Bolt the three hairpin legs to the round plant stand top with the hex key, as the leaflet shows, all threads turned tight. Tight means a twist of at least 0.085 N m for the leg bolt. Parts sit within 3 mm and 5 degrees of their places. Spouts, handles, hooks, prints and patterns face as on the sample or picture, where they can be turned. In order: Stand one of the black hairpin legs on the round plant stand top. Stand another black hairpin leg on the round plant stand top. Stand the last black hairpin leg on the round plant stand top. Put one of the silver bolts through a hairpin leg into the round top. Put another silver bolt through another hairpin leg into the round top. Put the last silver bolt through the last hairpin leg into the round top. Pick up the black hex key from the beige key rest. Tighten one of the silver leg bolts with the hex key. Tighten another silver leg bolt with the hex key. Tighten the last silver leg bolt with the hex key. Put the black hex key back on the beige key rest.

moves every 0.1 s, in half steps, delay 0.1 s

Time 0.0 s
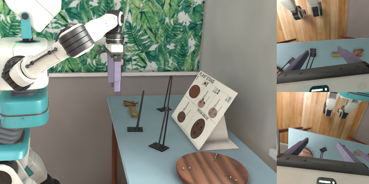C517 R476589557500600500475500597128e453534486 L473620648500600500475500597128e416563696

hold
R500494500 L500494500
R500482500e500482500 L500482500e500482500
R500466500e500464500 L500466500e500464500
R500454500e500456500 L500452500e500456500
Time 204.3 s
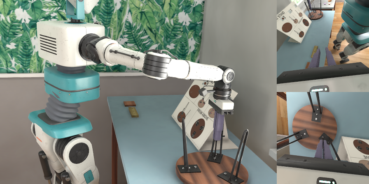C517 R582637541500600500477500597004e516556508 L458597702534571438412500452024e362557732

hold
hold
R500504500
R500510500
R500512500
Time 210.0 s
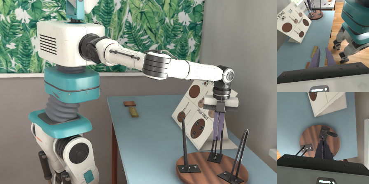C517 R582637541500600500599500488004e516556508 L458597702534571438412500452024e362557732

R498500500500390500500
R498500500500390500500
R500500500500390500500
R500500500500390500500
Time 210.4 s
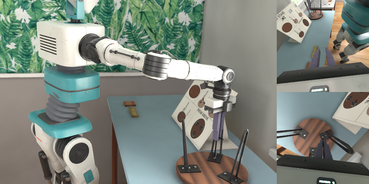C517 R582637541500600500582500557004e516556508 L458597702534571438412500452024e362557732

R500500498500390500500
R500500498500390500500
R500500498500398500500
R500500500500436500500
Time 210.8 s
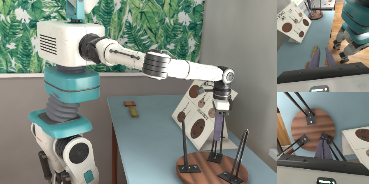C517 R582637541500600500502500600004e516555508 L458597702534571438412500452024e362557732

R500500500500476500500
hold
hold
R500504500
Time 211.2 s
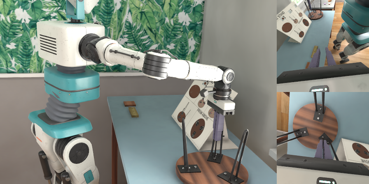C517 R582637541500600500473500596004e516555508 L458597702534571438412500452024e362557732

R500508500
R500510500
R500510500500506500500
R500508500500532500500
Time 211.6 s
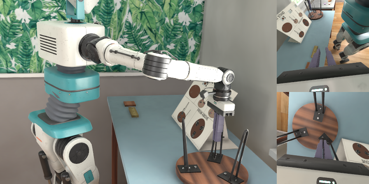C517 R582639541500600500473500596004e516556508 L458597702534571438412500452024e362557732

R500504500500562500500
R500502500500588500500
R500502500500602500500
R500502500500608500500
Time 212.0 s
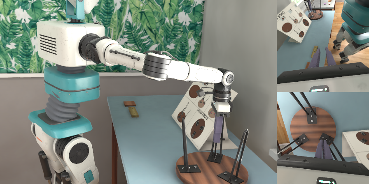C517 R582639541500600500516500599004e516556508 L458597702534571438412500452024e362557732

R500502500500610500500
R500502500500610500500
R500502500500610500500
R500502500500612500500
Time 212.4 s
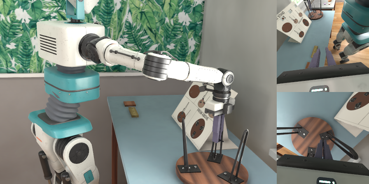C517 R582639541500600500577500564004e516556508 L458597702534571438412500452024e362557732

R500502500500612500500
R500502500500610500500
R500502500500610500500
R500502500500610500500
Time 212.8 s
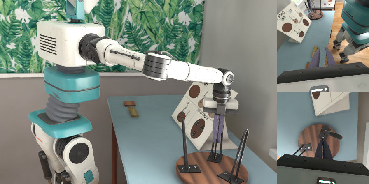C517 R582639541500600500599500485004e516557508 L458597702534571438412500452024e362557732

R500502500500610500500
R500502500500610500500
R500502500500610500500
R500502500500610500500
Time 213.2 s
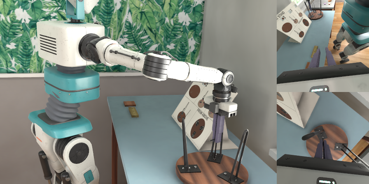C517 R582639541500600500546500411004e516557508 L458597702534571438412500452024e362557732

R500502500500610500500
R500502500500610500500
R500502500500610500500
R500502500500610500500
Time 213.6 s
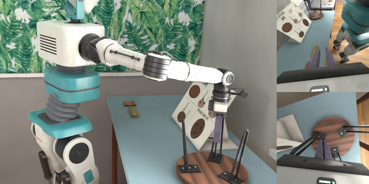C517 R582640541500600500465500406004e516557508 L458597702534571438412500452024e362557732

R500502500500612500500
R500502500500612500500
R500502500502610500500
R500502500502610500500
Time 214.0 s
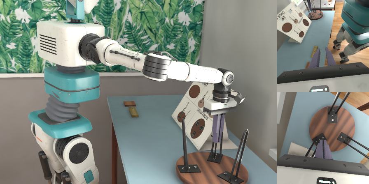C517 R582640541500600500407500464004e516557508 L458597702534571438412500452024e362557732

R500502500500602500500
R500502500500564500500
hold
hold
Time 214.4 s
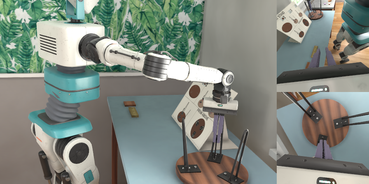C517 R582640541500600500405500531004e516556508 L458597703534571438412500452024e362557732

R500502500500500500500
hold
R500500500
R500492500500496500500
R500482500500492500500
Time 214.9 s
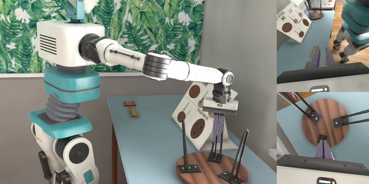C517 R582640541500600500405500533004e516556508 L458597702534571438412500452024e362557732

R500482500500476500500
R502490500500454500500
R502498500500426500500
R502500500500404500500
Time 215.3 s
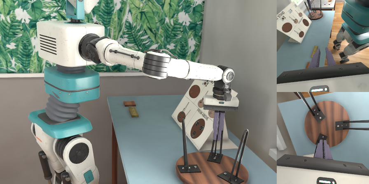C517 R582637541500600500400500507004e516555508 L458597702534571438412500452024e362557732

R500500500500396500500
R500500500500394500500
R500500500500394500500
R502500500500394500500
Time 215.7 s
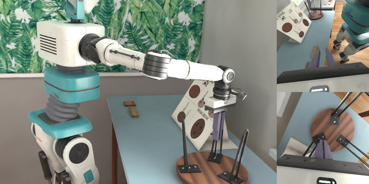C517 R582637541500600500425500434004e516556508 L458597702534571438412500452024e362557732

R502500500500394500500
R500500502500394500500
R500500502500392500500
R500502500500392500500
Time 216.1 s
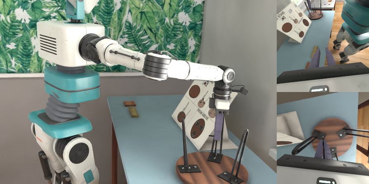C517 R582637541500600500496500400004e516556508 L458597702534571438412500452024e362557732

R500502500500394500500
R498500500500394500500
R498500500500394500500
R500500500500394500500
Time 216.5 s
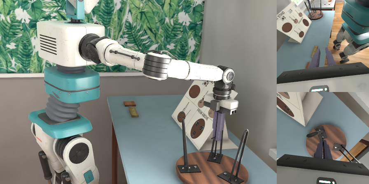C517 R582637541500600500570500428004e516556508 L458597702534571438412500452024e362557732

R500500500500394502500
R500500500500392502500
R500500500502392500500
R498500500500394500500
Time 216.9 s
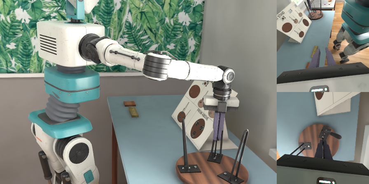C517 R582637541500600500600500501004e516556508 L458597702534571438412500452024e362557732

R498500500500394500500
R500500500500400500500
R500500498500438500500
hold
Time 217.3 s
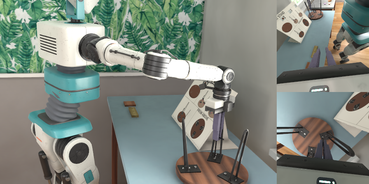C517 R582637541500600500573500568004e516556508 L458597702534571438412500452024e362557732

R500500500
R500500500500500500500
hold
R500502500
R500506500
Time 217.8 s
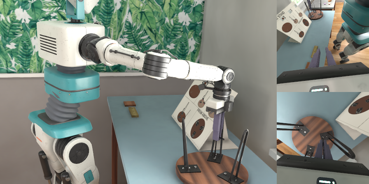C517 R582637541500600500570500571004e516555508 L458597702534571438412500452024e362557732

R502510500
R502510500
R500510502500504500500
R500506502500522500500
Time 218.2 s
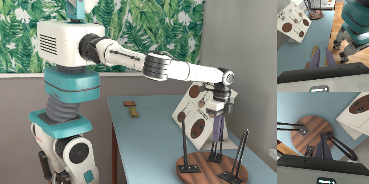C517 R582639541500600500571500571004e516557508 L458597702534571438412500452024e362557732

R500504500500546500500
R500502500500574500500
R500502500500594500500
R500502500500602500500
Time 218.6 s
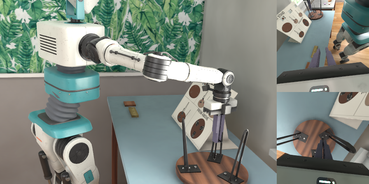C517 R582640541500600500590500543004e516557508 L458597702534571438412500452024e362557732

R500502500500604500500
R500502500500606500500
R500502500500606500500
R500502500500604500500
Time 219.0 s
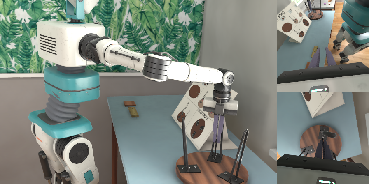C517 R582640541500600500591500457004e516557509 L458597702534571438412500452024e362557732

R500502500500604500500
R500502500500604500500
R500502500500604500500
R500502500500604500500
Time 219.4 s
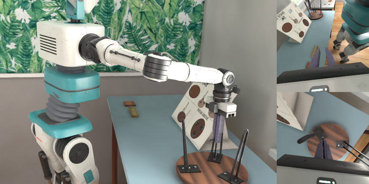C517 R582640541500600500543500410004e516558509 L458597702534571438412500452024e362557732

R500502500500606500500
R500502500500606500500
R500502500500604500500
R500502500500604500500
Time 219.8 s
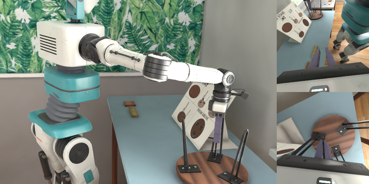C517 R582640541500600500456500410004e516558509 L458597702534571438412500452024e362557732

R500502500500598500500
R500502500500570500500
R500502500500538500500
R500502500500518500500
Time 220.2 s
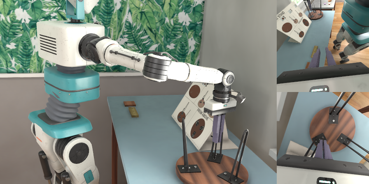C517 R582640541500600500412500452004e516557509 L458597702534571438412500452024e362557732

R500502500500508500500
R500502500500504500500
hold
hold
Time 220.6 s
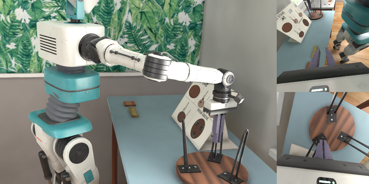C517 R582640541500600500409500458004e516557508 L458597702534571438412500452024e362557732

R500502500500532500500
R500502500500564500500
R500502500500576500500
R500502500500574500500
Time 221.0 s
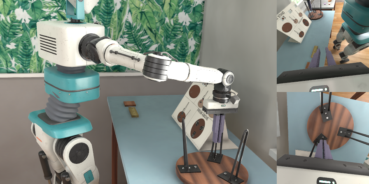C517 R582640541500600500401500488004e516557508 L458597702534571438412500452024e362557732

R500502500500554500500
R500502500500534500500
R500502500500518500500
R500502500500510500500
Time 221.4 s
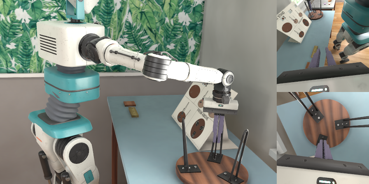C517 R582640541500600500403500523004e516557508 L458597702534571438412500452024e362557732

hold
R500502500500504502500
hold
hold
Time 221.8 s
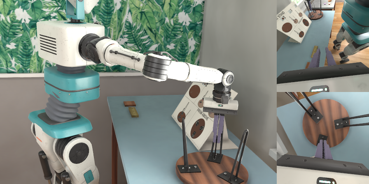C517 R582640541500600500403500525004e516557508 L458597702534571438412500452024e362557732

R500502500500494500500
R500500500500486500500
R500490500500488500500
R500482500500492500500
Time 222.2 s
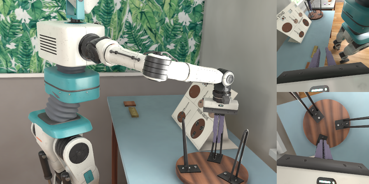C517 R582640541500600500402500519004e516557508 L458597702534571438412500452024e362557732

R500482500500478500500
R500492500500456500500
R500498500500428500500
R500498500500406500500
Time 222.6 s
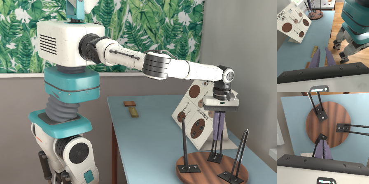C517 R582637541500600500400500494004e516556508 L458597702534571438412500452024e362557732

R502498500500398500500
R502498500500396500500
R500500500500396500500
R500500500500396500500
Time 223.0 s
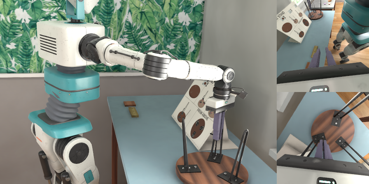C517 R582637541500600500432500426004e516556508 L458597702534571438412500452024e362557732

R500500500500396500500
R502498500500396500500
R500498500500396500500
R500498500500396500500
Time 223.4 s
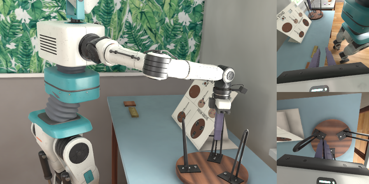C517 R582636541500600500505500400004e516556508 L458597702534571438412500452024e362557732

R500500500500396500500
R500500500500396502500
R500500500500396502500
R500498502500396500500
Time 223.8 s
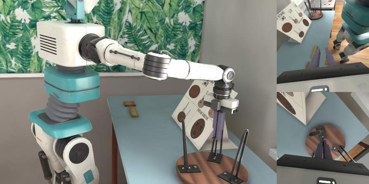C517 R582636541500600500574500433004e516556508 L458597702534571438412500452024e362557732

R498498502500396500500
R498496500500402500500
R498488500500432498500
R496474504502464494500
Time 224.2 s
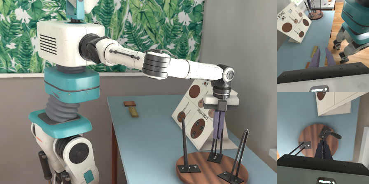C517 R582635541500600500600500501004e516555508 L458597702534571438412500452024e362557732

R486462512502474490500e482442486
R474458523502470488500e472428485
R461458533504466488500e466420487
R451464541506466490500
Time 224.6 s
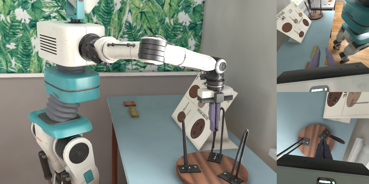C517 R578627545509600502597491524004e512543505 L458597702534571438412500452024e362557732

R447466551506466490500
R443468557506466488500
R443470563508466488500
R445472569508466490500
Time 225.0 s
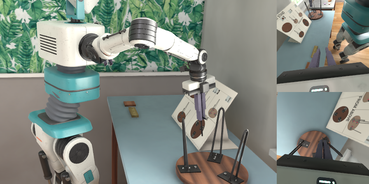C517 R566620556517598509586481547004e503529503 L458597702534571438412500452024e362557732

R445474573508464492500
R445474575510464492500
R448472579512466492500
R448472583512466492500
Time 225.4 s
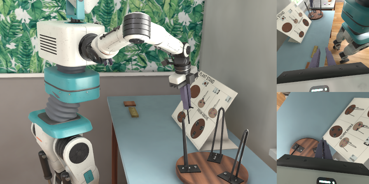C517 R553614573520596520569471567004e498525502 L458597702534571438412500452024e362557732

R448474585512466494500
R448474585512466494500
R448476585512464494500
R446476587512464494500
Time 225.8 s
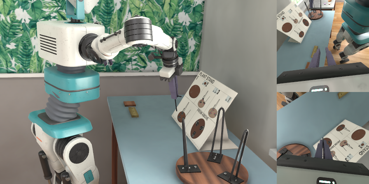C517 R542608591519592533547462579004e499528501 L458597702534571438412500452024e362557732

R446476587514466496500
R444476587514466496500
R444476587514464498500
R444476587514466498500 L502500498500500500497
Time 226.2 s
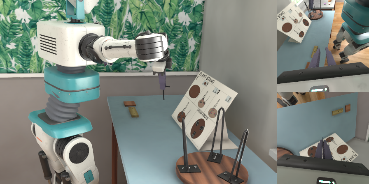C517 R529603610512588546523453585004e509540504 L458597702534571438412500452024e362557732

R444476585514466498500e570646579 L516500482
R440474585514466500500 L529498463
R438476587514466502500 L543498447500502500500
R440478579514468502500 L551496441
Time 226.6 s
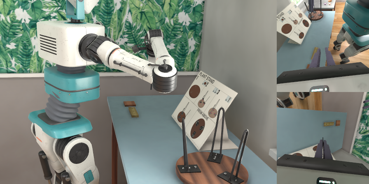C517 R516597629499583556501444583004e524569520 L463597697534571438412500452021e365557733

R463486549510480500500 L535496459
hold
hold
R498500500
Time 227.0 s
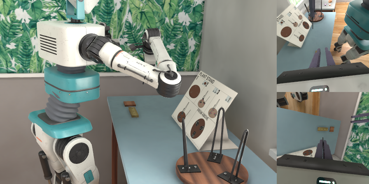C517 R510595637492580560491439579004e529578533 L469597690533571438412500453021e372558734

hold
R496498506500496502500 L504500496
R473490535506484502500 L525500469
R447482565510472502500 L549498443
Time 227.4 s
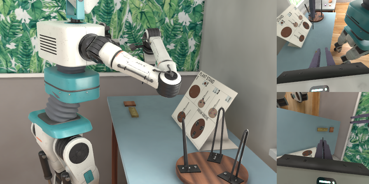C517 R508594639490579560489439578004e529578533 L470597689533571438412500453021e372558734

R436478579512468504500 L555496435500502500500
R434478577514468504500 L549496441e564496503
R443482561512474504500 L535498457e544496501
R459486543508480504500 L523498472e530498499
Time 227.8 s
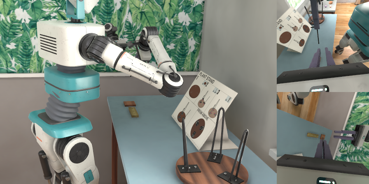C517 R495590655473573563473432568004e533584553 L481596676532571437411500454021e385559736

R475492527506488502500 L514498484e516498500
R486496514504494502500 L508498492
R494498506 L502500496
hold
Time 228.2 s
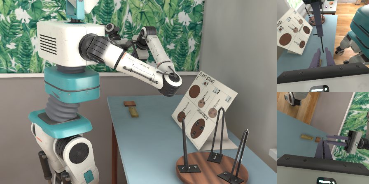C517 R490588660467570563469429563004e533586561 L483596672533571437411500454021e390558736

hold
hold
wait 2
L504510492
L510518484
